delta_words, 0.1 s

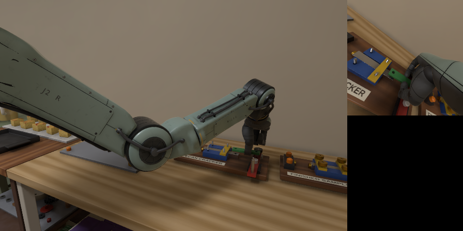R 273 311 692, 0 100 0, 46 0 89, 7, tips 23 37 129, 24 73 131, 8 54 76, -14 51 68. Base. Camera 362, 0 24 97, 100 0 0

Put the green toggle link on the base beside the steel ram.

R right 1 down 5 near 1 tipleft 1 close 7t501510496i502491496m500500501r500500500
